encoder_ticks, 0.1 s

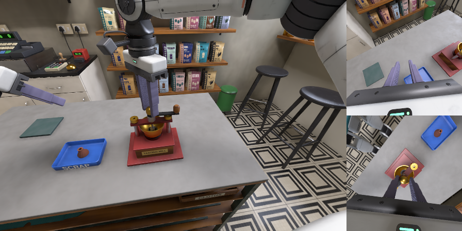R joints 126 15 -116 76 127 -86 119, 501 -81 183, 0 0 -100, 93 38 0, 37. L joints 119 47 -110 87 -72 55 2, 631 202 200, 51 -35 -79, -58 -82 0, 32. Torso joints 313. Base. Camera 151 -30 434, 73 -27 -63, -35 -94 0
3483,2220,728,2909,3497,1067,3400,37,3402,2588,798,3040,1224,2674,2071,32,313,0,0,2048

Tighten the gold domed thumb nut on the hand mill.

3458,2230,771,2908,3461,1044,3110,37,3402,2589,798,3039,1224,2674,2071,32,313,0,0,2048
